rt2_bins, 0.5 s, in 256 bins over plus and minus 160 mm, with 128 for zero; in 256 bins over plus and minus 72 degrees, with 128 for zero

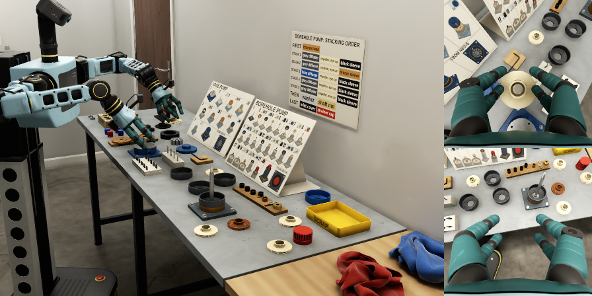R 476 -329 240, 60 22 -77, 34 -94 0, 56, tips 19 -36 131, 19 36 131, -19 36 131, -19 -36 131. L 495 185 194, 59 -26 -77, -41 -91 0, 35, tips 19 25 131, 19 -25 131, -19 -33 132, -19 32 132. Base. Camera 806 -1880 708, -5 95 -30, 100 5 0

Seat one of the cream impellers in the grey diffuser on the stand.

0 128 128 128 128 128 128 125 128 128 128 128 128 128 128 128 128 128 128 128 115 45 137 128 128 109 175 128 128 128 128 128 128 128 130 126 128 126 126 128 128 128
